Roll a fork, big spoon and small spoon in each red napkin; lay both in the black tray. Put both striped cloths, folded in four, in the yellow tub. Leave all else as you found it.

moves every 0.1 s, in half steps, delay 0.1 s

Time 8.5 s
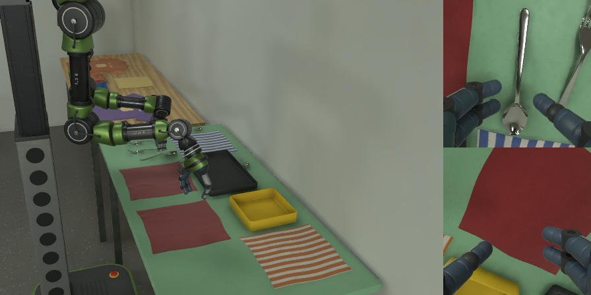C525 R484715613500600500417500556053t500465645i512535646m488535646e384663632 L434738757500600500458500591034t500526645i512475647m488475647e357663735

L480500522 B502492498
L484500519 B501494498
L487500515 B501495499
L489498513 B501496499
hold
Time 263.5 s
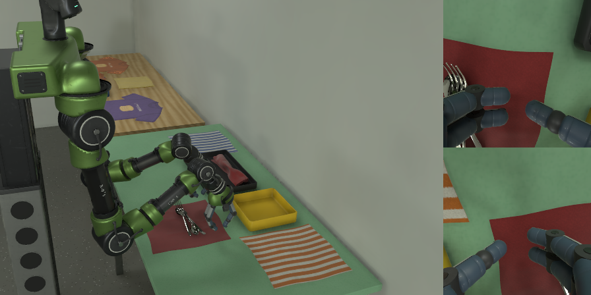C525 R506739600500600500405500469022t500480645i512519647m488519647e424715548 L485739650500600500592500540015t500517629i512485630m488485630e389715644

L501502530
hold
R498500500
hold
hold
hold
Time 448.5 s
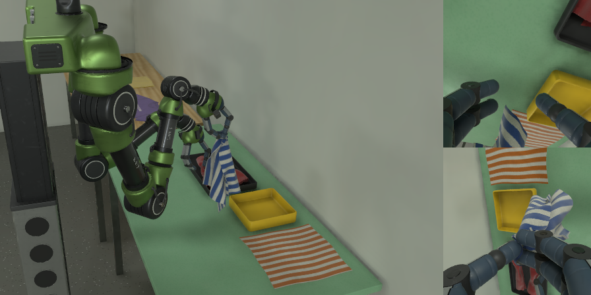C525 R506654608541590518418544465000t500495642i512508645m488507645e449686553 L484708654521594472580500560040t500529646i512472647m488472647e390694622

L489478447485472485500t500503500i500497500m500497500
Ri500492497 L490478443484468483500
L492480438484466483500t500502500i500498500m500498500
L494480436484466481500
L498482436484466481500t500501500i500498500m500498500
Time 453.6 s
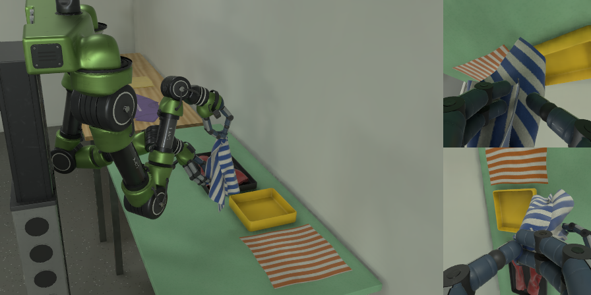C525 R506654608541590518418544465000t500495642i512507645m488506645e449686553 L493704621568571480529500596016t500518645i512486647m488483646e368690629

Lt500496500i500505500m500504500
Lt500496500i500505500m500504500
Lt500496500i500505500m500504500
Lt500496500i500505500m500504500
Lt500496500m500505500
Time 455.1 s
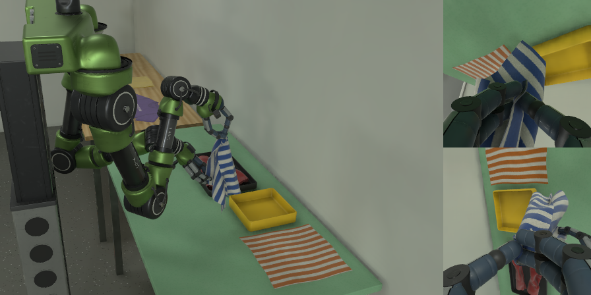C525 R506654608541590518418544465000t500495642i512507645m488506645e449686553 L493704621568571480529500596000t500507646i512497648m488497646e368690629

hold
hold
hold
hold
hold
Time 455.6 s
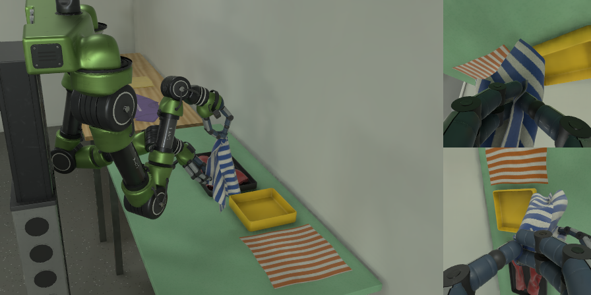C525 R506654608541590518418544465000t500495642i512507645m488506645e449686553 L493704621568571480529500596000t500507646i512497648m488497646e368690629

hold
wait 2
L498498500
R499500494500500502500 L498496504502504504500
R501500492 L497492508505508508500
R503500488498500504500 L495486513507510513500
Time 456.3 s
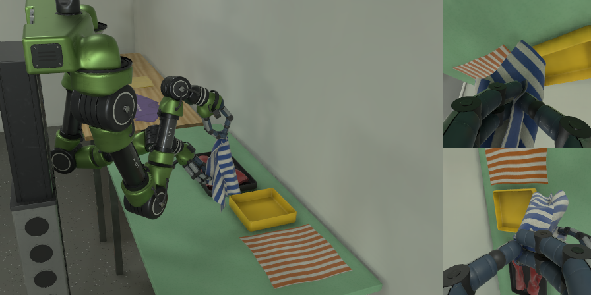C525 R506654608540590518418544465000t500495642i512507645m488506645e449686553 L493704621567571480529500596000t500507646i512497648m488497646e368690629

R505500487 L495484515508512515500
R507502485498500504500 L496482517510512517500
R507504485498500504500 L496482518510514517500
R507506485498500504500 L494478521512516517500
R504506483496502504500 L494478521512516519500
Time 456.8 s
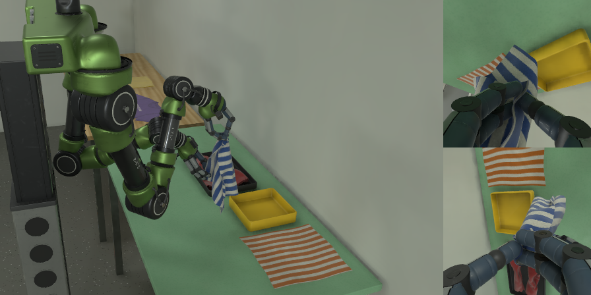C525 R507655606538591517416542464000t500495642i512507645m488506645e450686553 L492702625558578479537498593000t500507646i512497648m488497647e373691626

R506508483497502506500 L494474523514518521500
R506508483497500506500 L494472525516520521500
R508510483497500506500 L495470527518522522500
R508512481497500506500 L497468528518522522500
R510516481497500508500 L497464528520524522500
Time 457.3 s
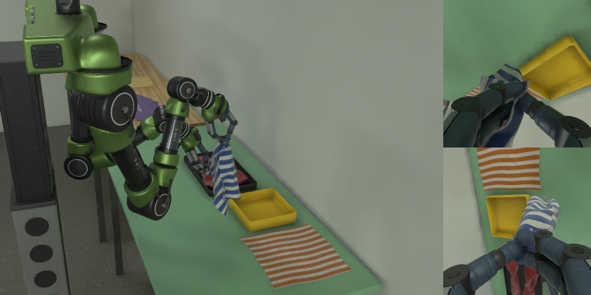C525 R509656603535593515415538464000t500495642i512507645m488506645e452686552 L491697630545587480549495587000t500507646i512497648m488497647e383693624

R510520481497498508500 L497460530520524522500
R510522481497498508500 L497458530522526520500
R510526483497498508500 L497458530524526520500
R510528483497498508500 L499460528524524518500
R511528485497498508500 L499460526526524518500
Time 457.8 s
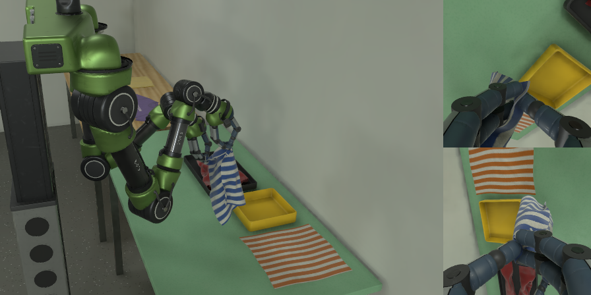C525 R511661599529595513413532462000t500495642i512507645m488506645e453687549 L490690636529595487563491577000t500507646i512497648m488497647e397694625

R509528487497498508500 L498462524526522518500
R509528487497498508500 L498464522526520516500
R507528489497498508500 L500466520524518516500
R507528489497498506500 L500468516523516514500
R507528491497498506500 L499470514521514512500
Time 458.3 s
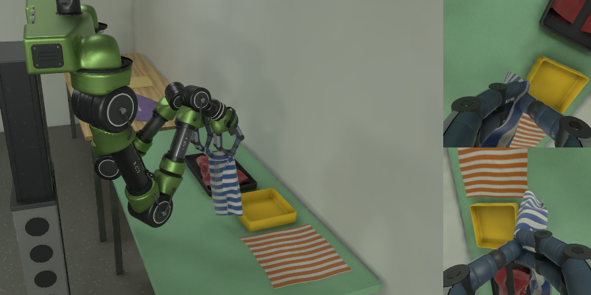C525 R513667597523597511412526460000t500495642i512507645m488506645e453688546 L490683641517599500575487565000t500507646i512497648m488497647e408693625

R505528491497500506500 L499472512521512510500
R505528493497500508500 L499474512521512510500
R503526494497500508500 L499476510519510508500
R503524494497498506500 L499478510519510508500
R504522496497498506500 L499480508517508506500
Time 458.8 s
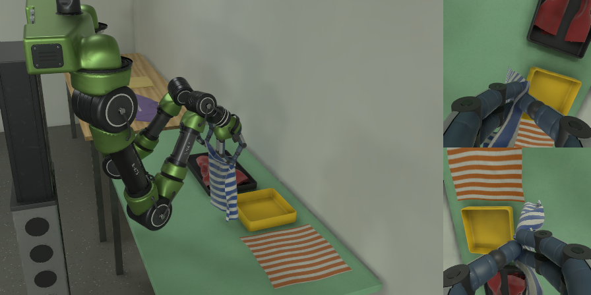C525 R515672596518598509411520459000t500495642i512507645m488506645e453689544 L490678645510599514582484555000t500506646i512497648m488497647e415692625

R502516496 L499486506513506505500
hold
hold
hold
hold
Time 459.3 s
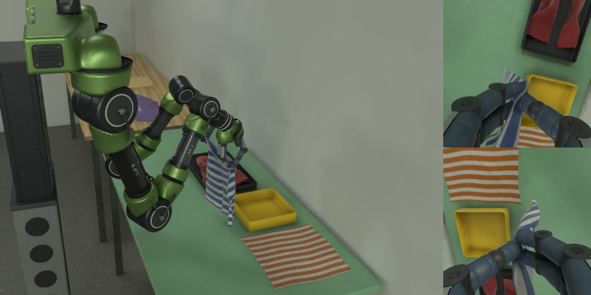C525 R515676595515599507411517458000t500495642i512507645m488506645e453689543 L490676646508598521584483551000t500506646i512497648m488497647e417691625

hold
hold
R500500500
hold
hold
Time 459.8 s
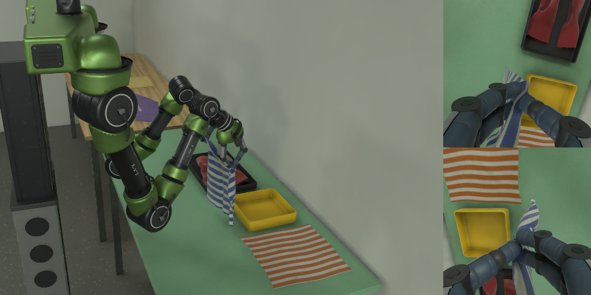C525 R515676595515599507411517458000t500495642i512507645m488506645e453689543 L490676646508597521584482551000t500506646i512497648m488497647e417691625

R498498500
hold
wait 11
R500498496 L498498500
R499498494 L496498502
R501498492 L494498505
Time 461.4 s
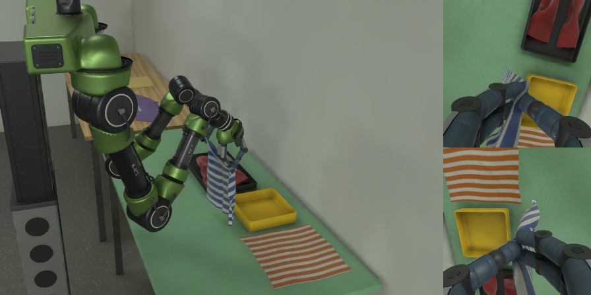C525 R515676595515599507411517458000t500495642i512507645m488506645e453689543 L490675646508598521584482551000t500506646i512497648m488497647e417691625

R501498492 L495498507
hold
hold
hold
R498498498
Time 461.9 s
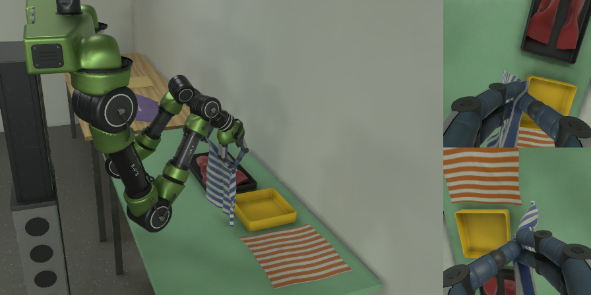C525 R516675594515599507411517458000t500495642i512507645m488506645e453689542 L490675647508598521584482551000t500506646i512497648m488497647e417691625

hold
hold
hold
B499500502
B498498510
B495495523
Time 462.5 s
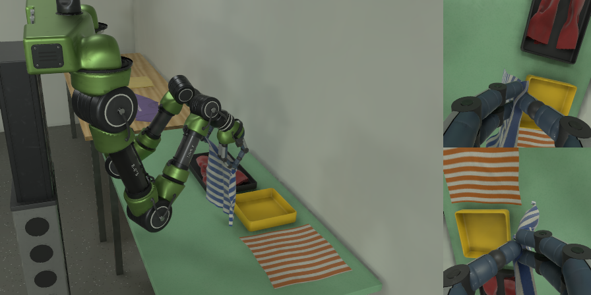C525 R516675594515599507411517458000t500495642i512507645m488506645e453689542 L490675647508598521584483551000t500506646i512497648m488497647e417691625

L496498498 B492492536
B488490547
L494498496500500500500 B486488557
B484486567
L498498498 B483484574
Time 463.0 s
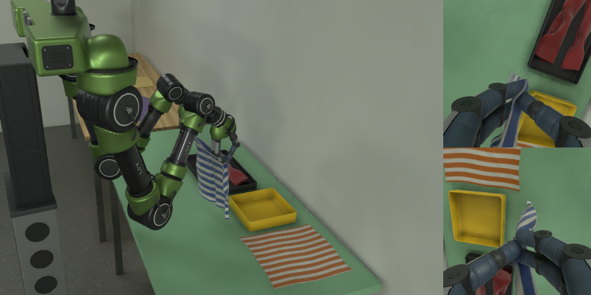C525 R508675605514599509417517446000t500495642i512507645m488506645e453689545 L475675654505598522577483562000t500506646i512497648m488497647e405691622

B482483578
B482483581
B482483581
B482483579
B482484575
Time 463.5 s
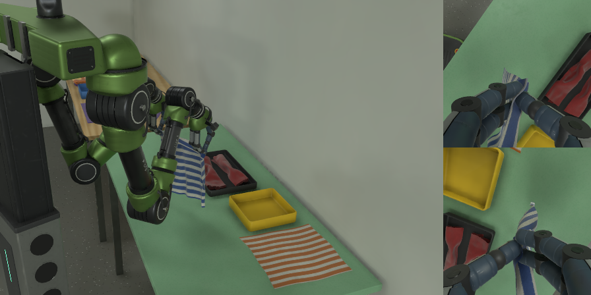C525 R488675623511599513435517426000t500495642i512507645m488506645e451689550 L442675661498598522556483581000t500506646i512497648m488497647e385691611

B484485569
B486487560
B488489550
B491492539
B494495527
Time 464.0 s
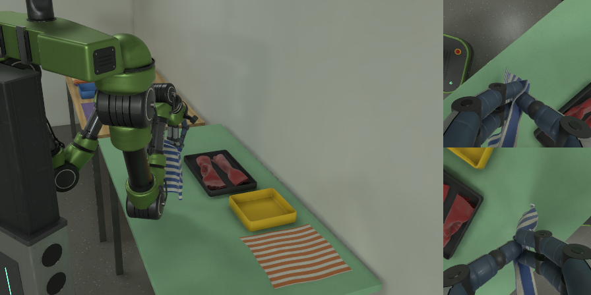C525 R467675633508599515454517413000t500495642i512507645m488506645e449689554 L415675660493598521536483592000t500506646i512497648m488498647e370691598

Ri500492497 B497498514
hold
hold
Ri500492496
hold
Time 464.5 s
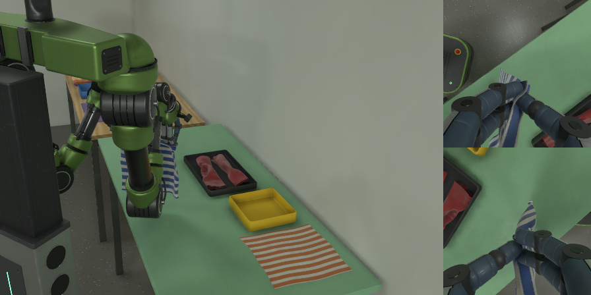C525 R463675636507599515459517410000t500495642i512507645m488506645e448689555 L409675659492598521531483593000t500506646i512497648m488498647e367691595

hold
hold
hold
hold
hold
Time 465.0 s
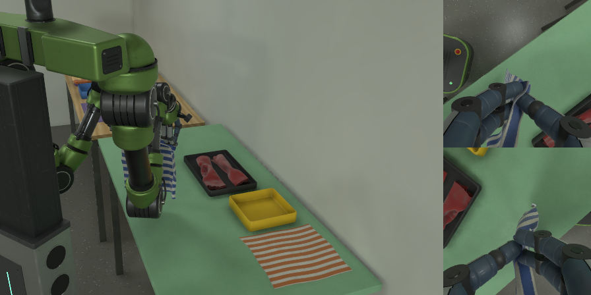C525 R463675635507599516459517410000t500495642i512507645m488506645e448689555 L409675659492598521531483593000t500506646i512497648m488498647e367691595

hold
hold
hold
hold
hold
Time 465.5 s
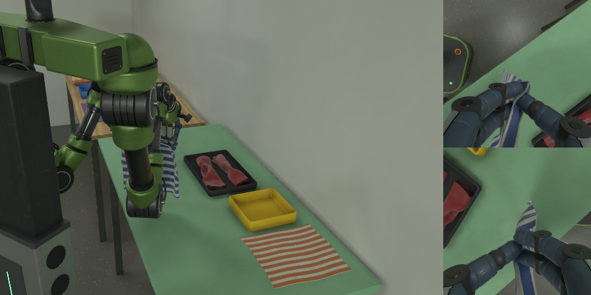C525 R463675635507599516459517410000t500495642i512507645m488506645e448689555 L409675659492598521531483593000t500506646i512497648m488498647e367691595

hold
hold
hold
hold
hold
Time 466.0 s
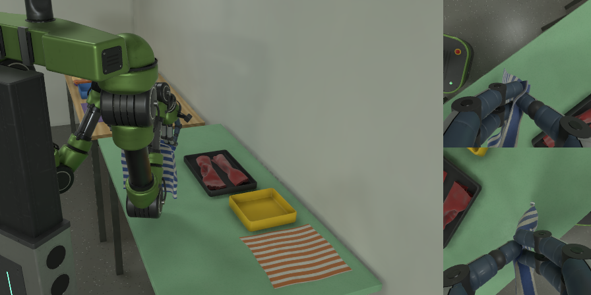C525 R463675635507599516459517410000t500495642i512507645m488506645e448689555 L409675659492598521531483593000t500506646i512497648m488498647e367691595

hold
hold
hold
hold
hold
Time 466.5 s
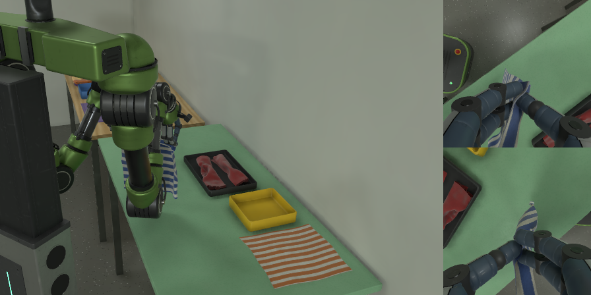C525 R463675635507599516459517410000t500495642i512507645m488506645e448689555 L409675659492598521531483593000t500506646i512497648m488498647e367691595

hold
hold
hold
hold
hold
hold
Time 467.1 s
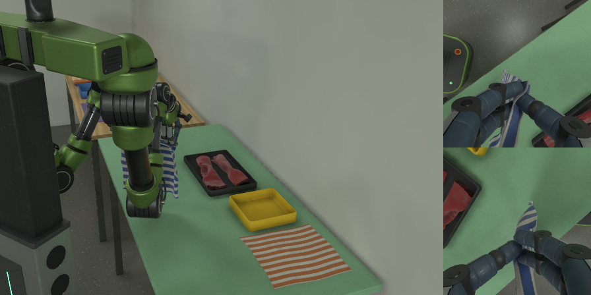C525 R463675635507599516459517410000t500495642i512507645m488506645e448689555 L409675659492598521531483593000t500506646i512497648m488498647e367691595

hold
hold
hold
hold
hold
hold
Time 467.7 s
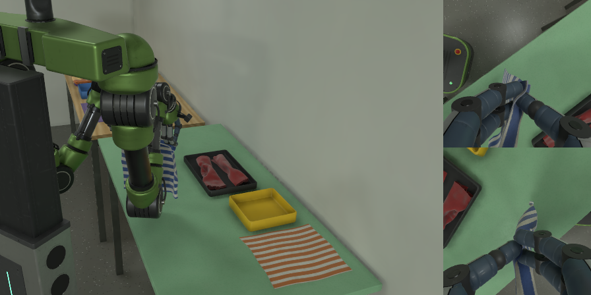C525 R463675635507599516459517410000t500495642i512507645m488506645e448689555 L409675659492598521531483593000t500506646i512497648m488498647e367691595

hold
hold
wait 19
R509498480500502500500 L509498480
R517500461 L517498461
R525500447500504500500 L525500447500502500500
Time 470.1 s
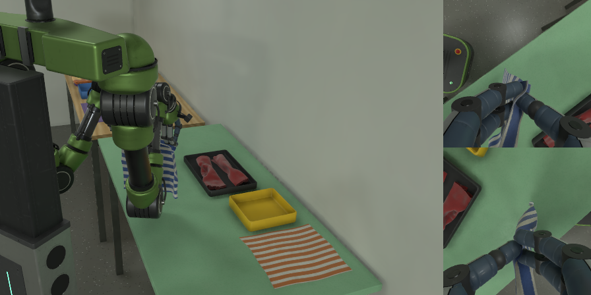C525 R463675635507599515458517411000t500495642i512507645m488506645e448689555 L409675658492598521531483593000t500506646i512497648m488498647e367691595

R528502442500504500500 L528500442
R530502443501506498500 L528500442
R529504444 L529500444
R528504449500506500500 L528502449
R529506452 L529502452500502500500
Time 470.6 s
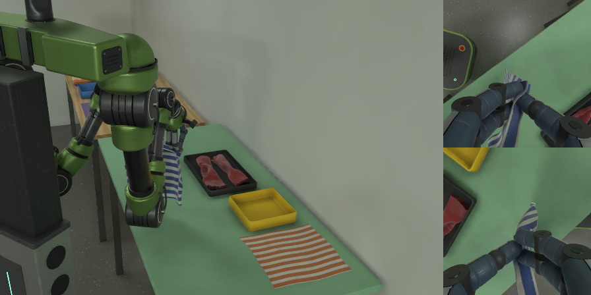C525 R469676624508598516456518412000t500495642i512507645m488506645e449691547 L415675647492597521532483593000t500506646i512497648m488498647e368692591

R529508454500506500500 L527504453
R528510456 L528504456
R527512461498506499500 L527506461
R527512465498506499500 L527506465
R525516471 L525506471
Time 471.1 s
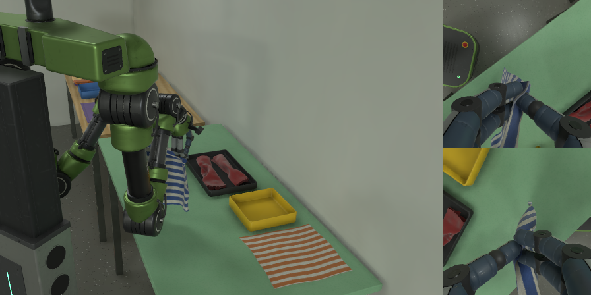C525 R474678615508598515453517414000t500495642i512507645m488506645e449693539 L421677639492597521533482593000t500506646i512497648m488498647e369692588

R523518477500506500500 L522508479
R520520485 L520510485
R519524494501506498500 L519514494
R517532507498506499500 L517524507497502501500
R516542519496506502500 L515538520494502501500
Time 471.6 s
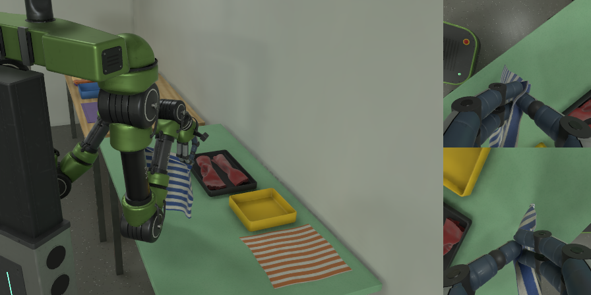C525 R479682612509598515450517415000t500495642i512507645m488506645e449694533 L425679635492597521533483593000t500506646i512497648m488498647e370692587

R517548531495504504500 L514548532
R516552540493502503500 L513554541492500502500
R517552546493500503500 L517552546
R519548550493500503500 L517548549492500502500
R521546551495500504500 L521544551494500501500
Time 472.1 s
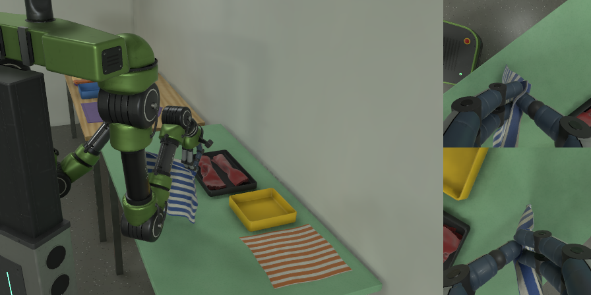C525 R483692619507599510448513416000t500495642i512507645m488506645e449693534 L429688642491598516534488593000t500506646i512497648m488498647e369692588

R522542552495500504500 L521542554494500501500
R521542551 L520544552494500501500
R521542551496500502500 L520544552
R520542548 L519542550497500501500
R520542548496500502500 L520540548497500501500
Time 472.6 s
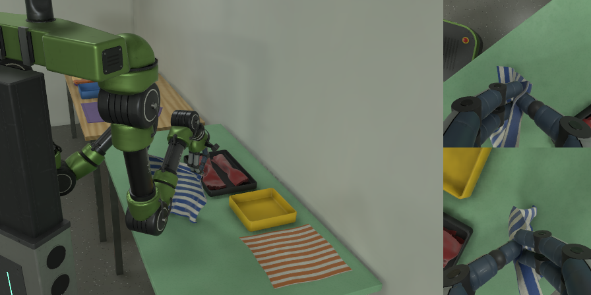C525 R487701629504600507448508415000t500495642i512507645m488506645e452693541 L433697653490599512534492594000t500506646i512497648m488498647e371691592

R519540547 L519540547497500501500
R519540547 L517540546497500501500
R518538544499500502500 L517538546
R518536541 L516536543497500501500
R516534540499500502500 L516534540
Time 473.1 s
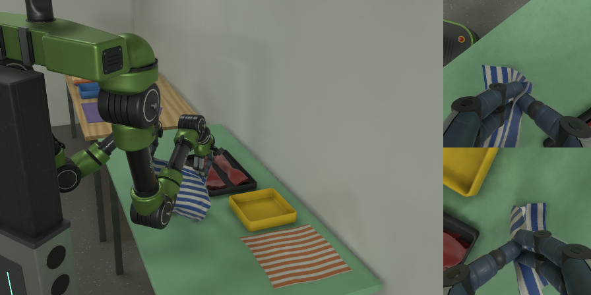C525 R491709639503600505447505415000t500495642i512507645m488506645e454691547 L437705662489599510534494594000t500506646i512497648m488498647e374690596

R515532537 L514532539497500501500
R515530537497500501500 L514532536
R515528535497500501500 L514530536497500501500
R513528534 L513528534
R513526531499500502500 L512526532
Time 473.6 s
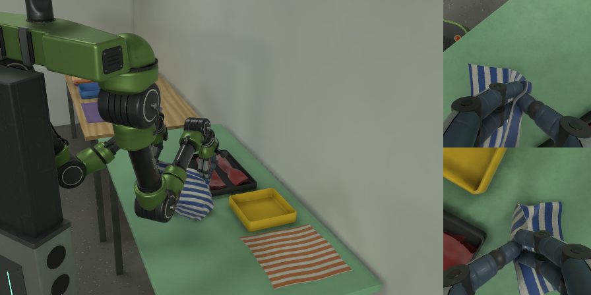C525 R495715646502600503447503415000t500495642i512507645m488506645e456689553 L441712670488599508534497594000t500506646i512497648m488498647e377688600

R511526530499498502500 L511526530497500501500
R511522530499498502500 L511522530
R511522527497498501500 L511522527497500501500
R511520527 L509522526
R512520525497500501500 L509520526497500501500
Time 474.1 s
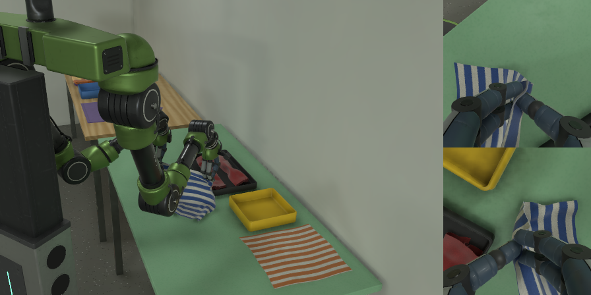C525 R497721653501600501448502414000t500495642i512507645m488506645e458687558 L443717676487599506534499594000t500506646i512497648m488498647e380686603

R510520524499500502500 L508518523
L506512516
hold
hold
hold
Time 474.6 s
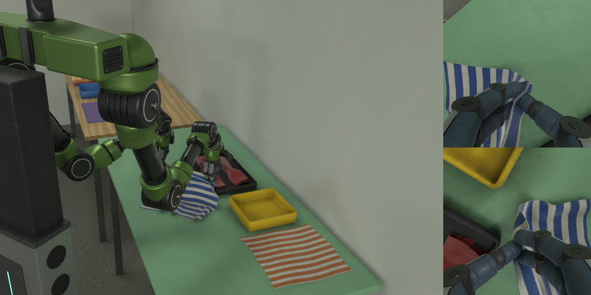C525 R499724656500600500448500414000t500495642i512507645m488506645e460686562 L445720680487599505534500594000t500506646i512497648m488498647e382685606

hold
L498500499
R500500500
hold
hold
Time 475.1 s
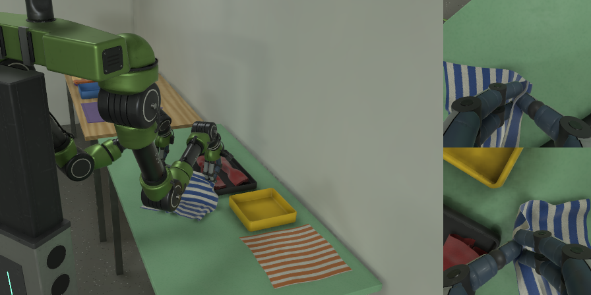C525 R499724656500600500448500414000t500495642i512507645m488506645e460686561 L445720680487599505534500594000t500506646i512497648m488498647e382685606

hold
hold
hold
hold
L498498499
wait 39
R498500496500498500500 L496500495501498498500
R497504493 L494500488
R494506491500496500500 L491500484502496497500
R494508491 L491500482504496498500
R492508490 L491502482504496498500
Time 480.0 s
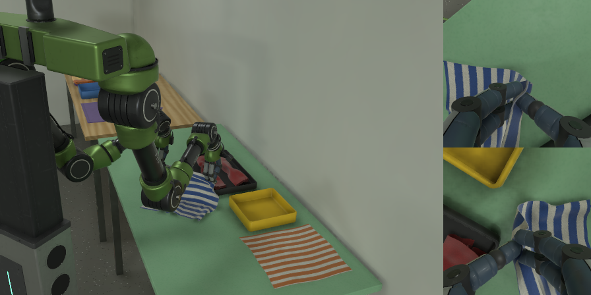C525 R499724656500600500449500414000t500495642i512507645m488506645e460686561 L445720679488599505533499594000t500506646i512497648m488498647e381686605

R494510488498498499500 L491502482504496498500
R494510488498496499500 L491504482504496498500
R495510487 L490504479504496498500
R495510487 L489504478504496498500
R493510485500498500500 L487504476504496498500
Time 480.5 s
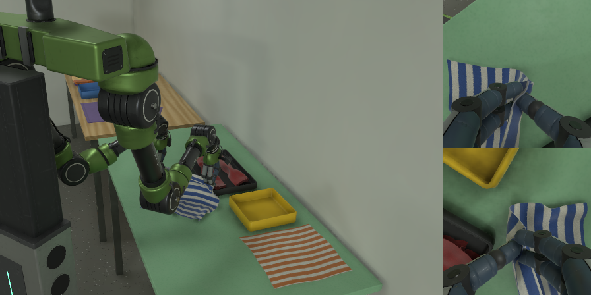C525 R498727654500600500451500413000t500495642i512507645m488506645e459687559 L443721675489599508531496595000t500506646i512497648m488498647e378687602

R491510484 L488506475505498496500
R491512482 L488506475505498496500
R491512482 L488508472508500496500
R490512479 L488508472508500496500
R490512476503500499500 L487512469508500496500
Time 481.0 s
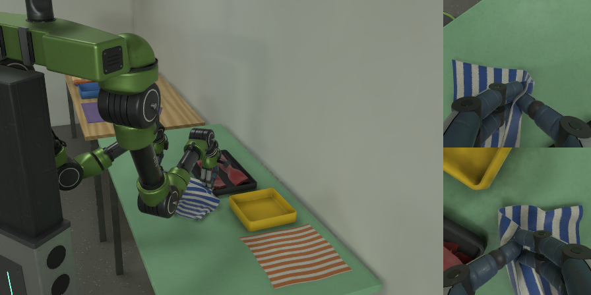C525 R496729651500600500452500412000t500495642i512507645m488506645e458688556 L441722671491599511529492595000t500506646i512497648m488498647e374689597

R489512473 L486512468508500496500
R489512473503500499500 L486514468509500494500
R489512473503500499500 L485516465509500494500
R488512472504500498500 L486518468509500494500
R489512470 L486518468509500494500
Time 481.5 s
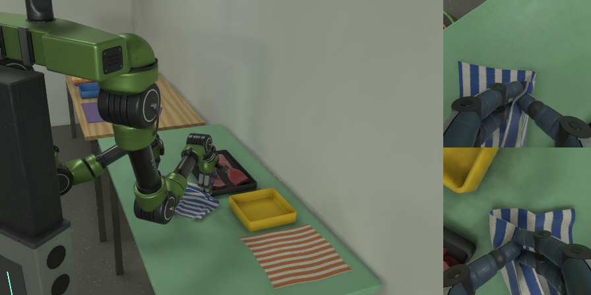C525 R494731647501600501452501412000t500495642i512507645m488506645e456690551 L439725665495598517529486595000t500506646i512497648m488498647e367692591

R489514470 L486520468509500494500
R491514472501500498500 L486518468511502495500
R491516472501500498500 L486520468512502494500
R489514473 L487522469510502492500
R488516472503498499500 L486524471510500492500
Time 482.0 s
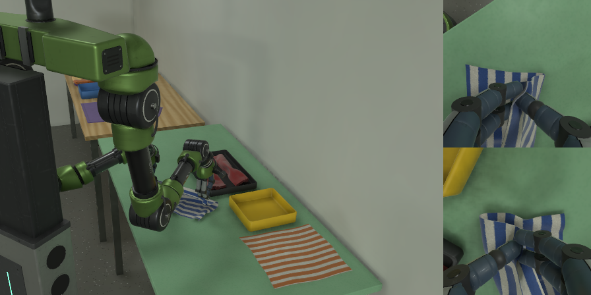C525 R492734642502600503452503412000t500495642i512507645m488506645e453692544 L436729659498597523528478593000t500506646i512497648m488498647e359693585

R489514473 L488524472509500494500
R489516473503498499500 L487526474509500494500
R492514477501498498500 L488524475509500494500
R492516480 L490526476509500494500
R493514483 L490524479511502495500
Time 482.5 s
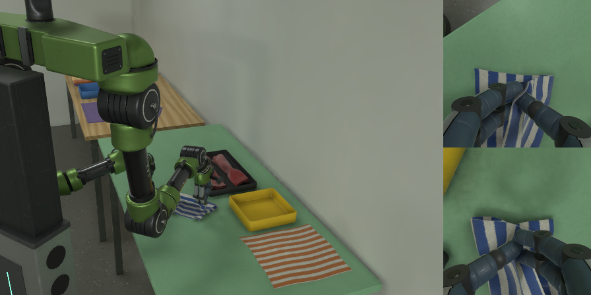C525 R490738637502600504453505412000t500495642i512507645m488506645e451693538 L434734654503596529528471592000t500506646i512497648m488498647e352694581

R493512485 L492524480509502497500
R494512488 L491524482509500497500
R496512492 L491524482507500497500
R496512492 L491522484507500497500
R497510493 L495520487507500497500
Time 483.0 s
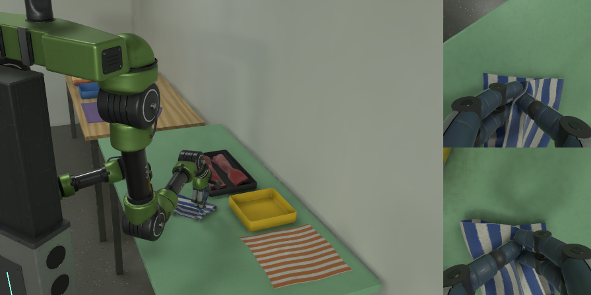C525 R489740634502600504453505412000t500495642i512507645m488506645e450693535 L433739651505593535527465589000t500506646i512497648m488498647e347694578

R496510495 L495520489507500497500
R499510497 L496518492
R500512500 L497518493504500498500
R501514503 L498516496502500497500
R501514506 L498514496502502497500
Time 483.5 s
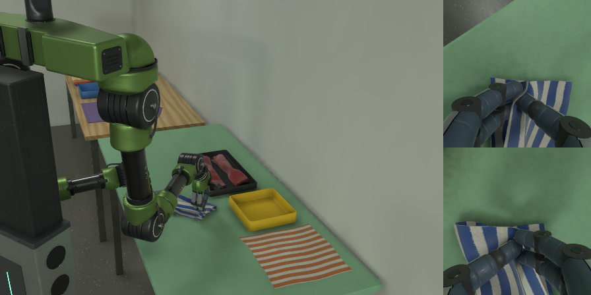C525 R489743633502600504453505412000t500495642i512507645m488506645e450693535 L432743649507592539527461588000t500506646i512497648m488498647e344694578

R500516507 L497512498501502496500
R500514507 L497510498501502496500
R501510506 L497508498501502496500
R501504503
hold
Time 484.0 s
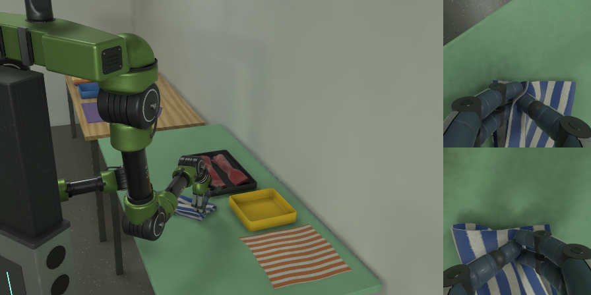C525 R489746635502600504453505412000t500495642i512507645m488506645e450693536 L432746649509591539527459587000t500506646i512497648m488498647e343694577

hold
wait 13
R498498496503500499500t500508497 L498498496496500499500t500483491m500512494
R496498492503502499500t500504499i500496498m500496498 L496498495492500502500t500488494i500510495m500508496
R495498487506502499500t500496502i500502501m500502501 L496498492489500502500t500500498i500498498m500496499
R495498487t500490503i500508501m500508501 L494498491488500504500t500502500i500496499m500496500
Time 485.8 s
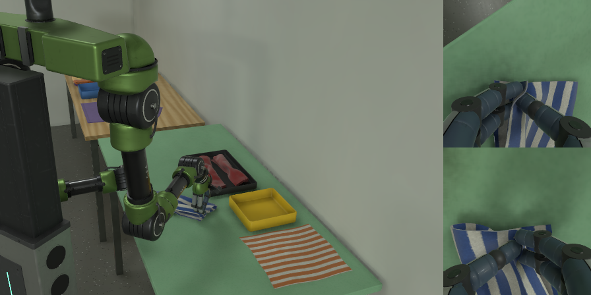C525 R489746635503600505453505412000t500495642i512507645m488507645e450693535 L432746648510592538527461588000t500506646i512497648m488498647e343694577

R494498484504502498500t500489503i500509502m500508502 L494498488487500505500t500511500i500488499m500488500
R494498484 L495498487485500504500t500506500i500493499m500493500
R493498483503502499500t500495501i500504501m500505501 L495500487484500506500t500509500i500490500m500490500
R491498482503500499500t500496500i500504500m500504500 L495500487482500505500t500504500i500496500m500496500
R489500480503500499500t500496500m500504500 L493500485485500504500t500505500i500494500m500494500
